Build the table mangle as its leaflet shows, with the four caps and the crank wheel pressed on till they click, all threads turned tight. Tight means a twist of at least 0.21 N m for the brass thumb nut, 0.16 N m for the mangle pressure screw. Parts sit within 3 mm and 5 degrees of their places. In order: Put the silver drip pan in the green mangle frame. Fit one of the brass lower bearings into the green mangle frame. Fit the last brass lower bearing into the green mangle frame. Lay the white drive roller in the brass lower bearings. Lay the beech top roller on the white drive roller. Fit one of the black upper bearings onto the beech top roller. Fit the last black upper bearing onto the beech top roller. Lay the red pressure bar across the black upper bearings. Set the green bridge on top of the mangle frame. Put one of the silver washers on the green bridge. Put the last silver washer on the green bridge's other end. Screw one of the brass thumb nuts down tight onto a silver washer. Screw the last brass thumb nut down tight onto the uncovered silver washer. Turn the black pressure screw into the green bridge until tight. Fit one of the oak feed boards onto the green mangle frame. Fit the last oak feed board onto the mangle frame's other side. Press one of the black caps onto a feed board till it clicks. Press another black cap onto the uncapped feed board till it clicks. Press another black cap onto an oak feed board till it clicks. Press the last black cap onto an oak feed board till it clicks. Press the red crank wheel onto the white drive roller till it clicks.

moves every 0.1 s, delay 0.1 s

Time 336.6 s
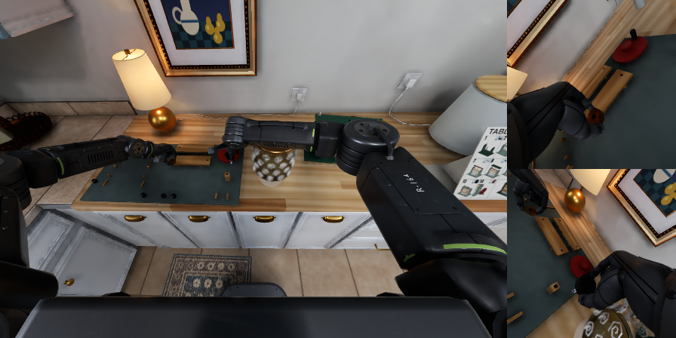C552 R478617361499600501463499593018t512518605i513559605m506538553r491536547l481535543e552564313 L411639371499600501474500404013t513479604i513444605m505463553r492466548l482467544e384561286 E500552

R524438488499492499500e551457492 L537463509500487499500
R524438487499492499500 L537463509500487499500
R525438487499491500500 L537464510500487499500r500499499l500499499
R527440486499491500500 L537464509500486499500
R536451482499488500500 L538464509500486500500
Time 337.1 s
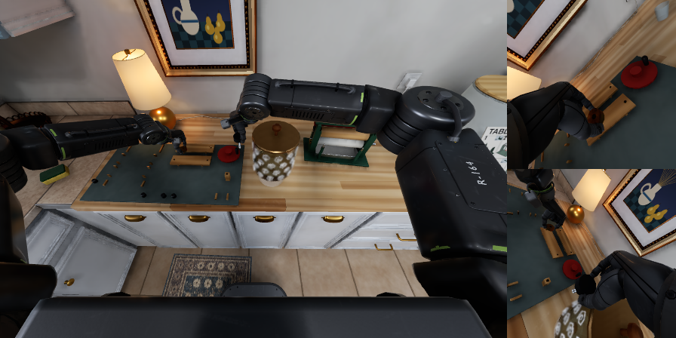C552 R490590356500600500452499588018t512517604i513559605m506538553r491536547l481535543e566548312 L428624375500600500492500400013t513479604i513444605m505462553r492465547l482466543e387552289 E500552

R545463478499485500500 L538465508500487500500
R553479474500483500500e575498462 L538464508500487500500e536478526
R558490472500482499500 L538465507500487500500
R560498471499481499500 L538464507500487500500
R560503470499481499500 L538464508500487500500
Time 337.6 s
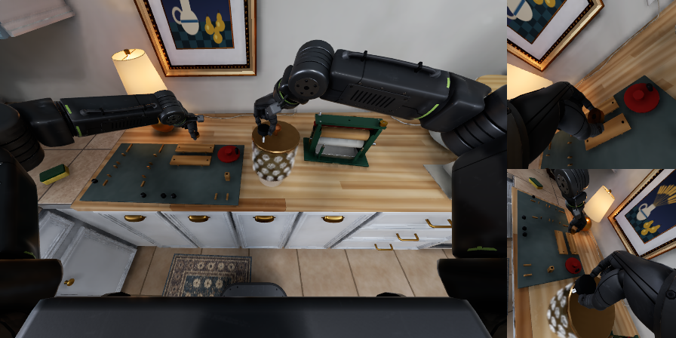C552 R510578347500600501434499575018t512517604i513559605m506538553r491536547l481535543e587542303 L444608379500600501512501401013t513479604i513444605m505462553r492465547l482465543e395545296 E500552

R558512471499481500500 L537465508500487500500
R556521472499482500500 L537465507500487500500e553479524
R553531474499483500500 L534468506500488500500e555476521
R550538475499484499500 L531470506500489500500
R546541477499485499500 L524476504500491500500
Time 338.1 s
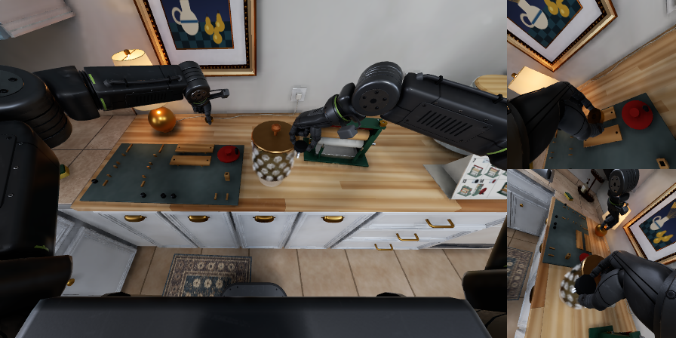C552 R535585336499600501417499555018t512517604i513559605m506538553r491536547l481535543e608549284 L460594383500600500530500405013t513479604i513444605m505462553r492465547l482465543e408538304 E500552

R542541479499486499500 L518482503500494500500
R534535482499489499500 L509490501
R525526486499491500500 L503496500
R514516491 L499499499501499500500
hold
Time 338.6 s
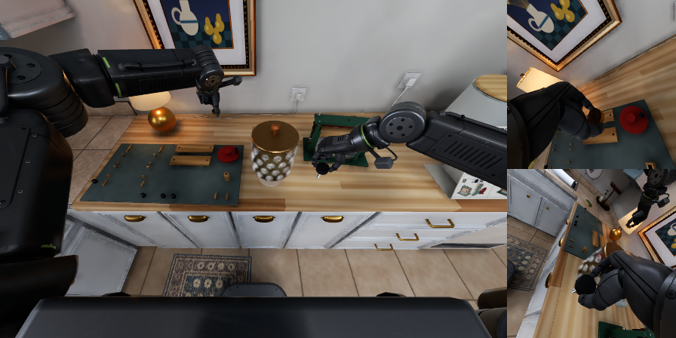C552 R551600329499600500408499540018t512517604i513559605m506538553r491536547l481535543e618556268 L466588385500600500537500407013t513479604i513444605m505462553r492465547l482465543e416534306 E500552

Rt502515497i501487497
L498501499
hold
R497501499500500499500
hold
